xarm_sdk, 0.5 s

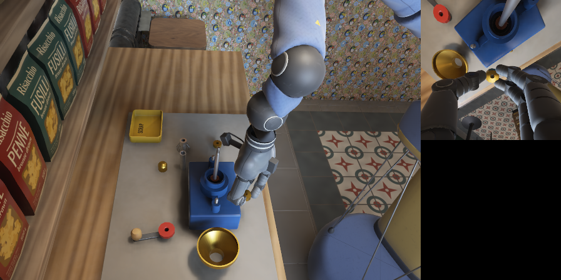R 751 -66 154, 1 0 -100, -84 -54 -1, 16, tips 0 -20 175, 15 19 177, -15 18 177. Camera 1050 344 843, -29 -63 -72, -93 36 7
arm.set_servo_cartesian([750.9, -66.2, 154.4, -179.4, -0.3, -57.6])
arm.set_gripper_position(89)
arm.move_thumb(0.0, -20.3, 175.2)
arm.move_index(15.2, 18.5, 176.8)
arm.move_middle(-15.2, 17.7, 177.3)

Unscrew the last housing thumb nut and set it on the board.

arm.set_servo_cartesian([713.3, -54.0, 49.5, -179.8, 0.0, -46.9])
arm.set_gripper_position(4)
arm.move_thumb(0.0, -9.4, 171.2)
arm.move_index(15.2, 10.6, 173.8)
arm.move_middle(-15.2, 6.7, 173.3)
